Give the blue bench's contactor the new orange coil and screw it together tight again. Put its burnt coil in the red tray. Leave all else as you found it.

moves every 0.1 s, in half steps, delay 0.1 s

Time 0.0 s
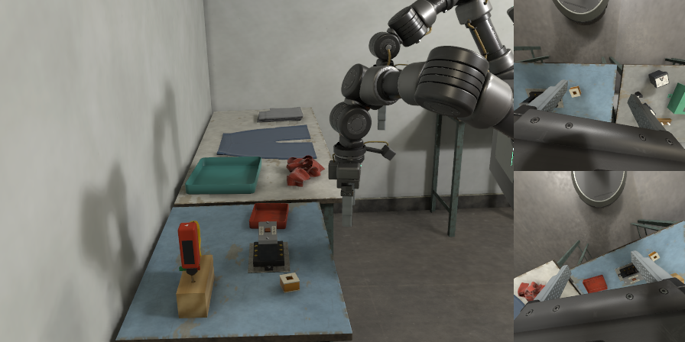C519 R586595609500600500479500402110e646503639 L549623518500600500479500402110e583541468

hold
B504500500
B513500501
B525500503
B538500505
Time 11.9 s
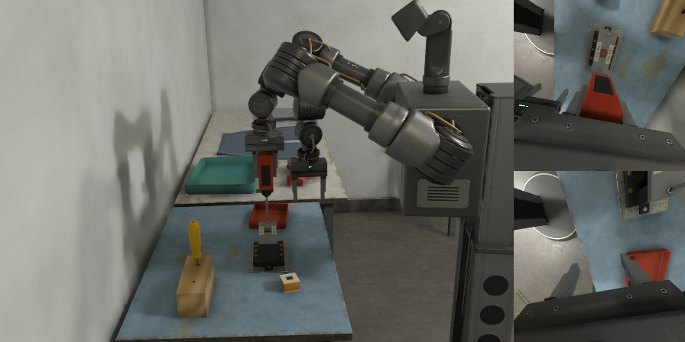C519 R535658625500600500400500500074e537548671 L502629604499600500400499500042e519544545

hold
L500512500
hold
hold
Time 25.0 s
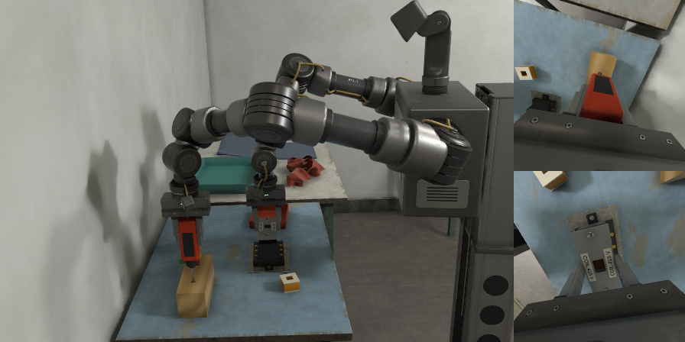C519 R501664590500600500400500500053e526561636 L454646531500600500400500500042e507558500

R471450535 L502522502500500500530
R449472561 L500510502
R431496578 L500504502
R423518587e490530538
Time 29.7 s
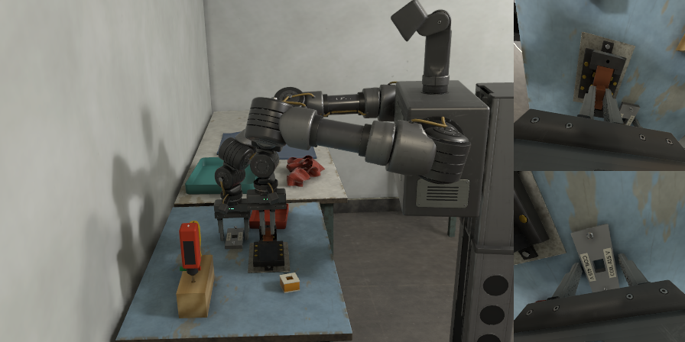C519 R474688621500600500400500500068e522588647 L502668590500600500400500500015e506571536

L502486500
R500494500 L502468500
R502484500 L502446500
R502466500 L509438494
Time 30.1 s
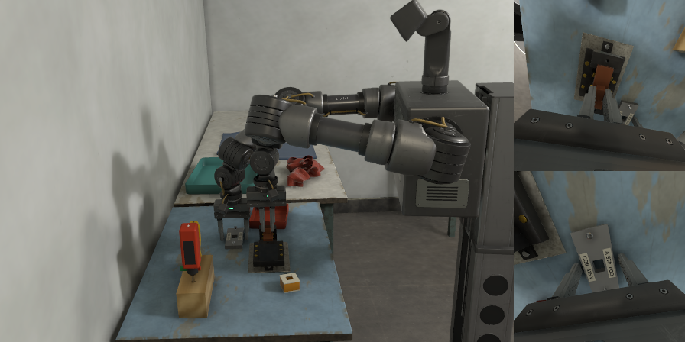C519 R474687621500600500400500500068e522588647 L502665591500600500400500500015e506570535

R502444500 L524442484
R505424495 L544462469
R512404486 L565484451
R529404467 L582504440
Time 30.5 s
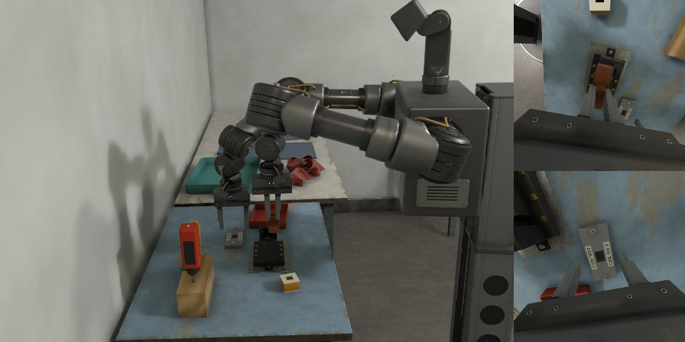C519 R475676620500600500400500500068e523580649 L507655587500600500400500500015e507563531

R548416446 L589516437e494502464
R564440431 L588526439
R573456422 L584534442
R576472417 L577550447
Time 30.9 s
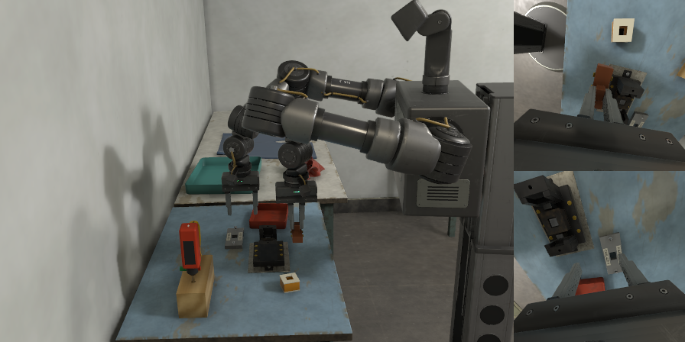C519 R484661609500600500400500501068e525568650 L524659575500600500400500500015e505563524

R577484413 L565566453
R569506422 L549576466
R555536441 L529576479
R535566464 L513566492
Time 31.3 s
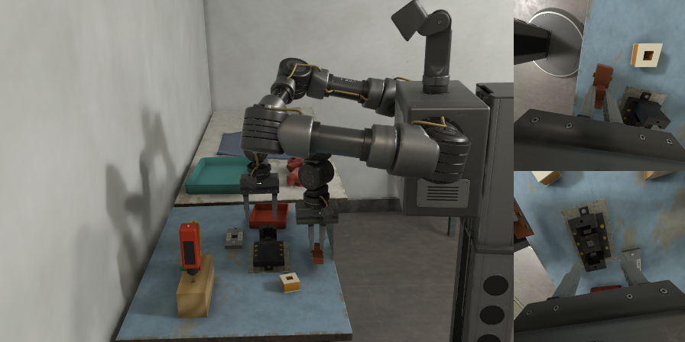C519 R498659594500600501400500500068e525565644 L536672566500600500400500500015e503573523

R516584483 L504548497
R503584495 L500530500
R500568500 L500520500e501512506
R500548500 L500514502
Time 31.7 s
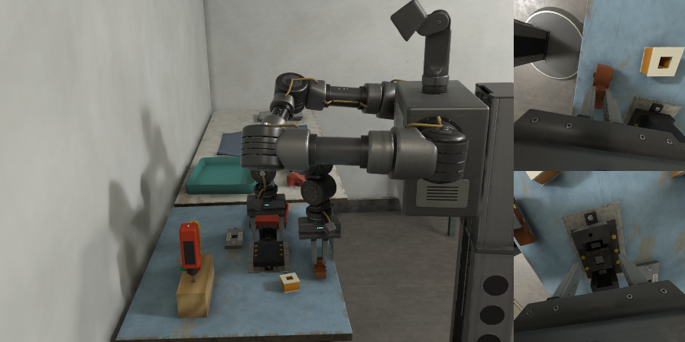C519 R501674590500600501400500501068e523575640 L537681566500600500400500500015e502583524

R502536502
R500522502
R500510500
hold
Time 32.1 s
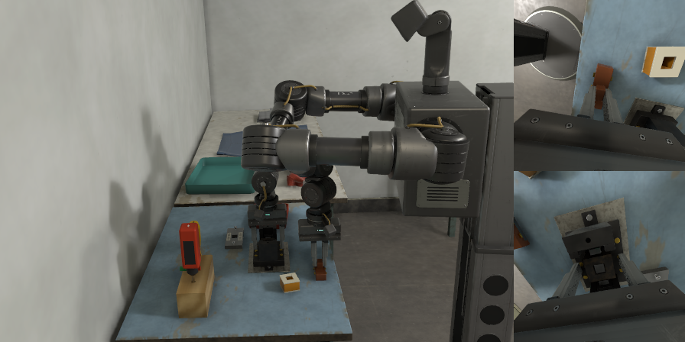C519 R502681590500600500400500501068e522581639 L537682566500600500400500500015e502584525

hold
R500500500500500500460
R500500500500500500460
R500500500500500500460
R500500500500500500460
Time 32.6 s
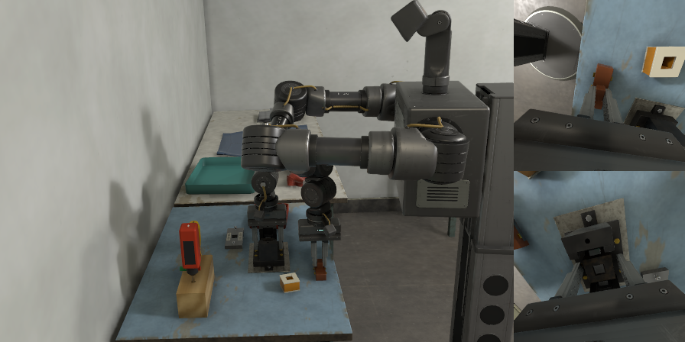C519 R502681590500600500400500501055e522581639 L537682566500600500400500500015e502584525

R500500500500500500460
R500500500500500500490
R500500500500500500490
R500500500500500500490
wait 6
L500502500500500500521
hold
hold
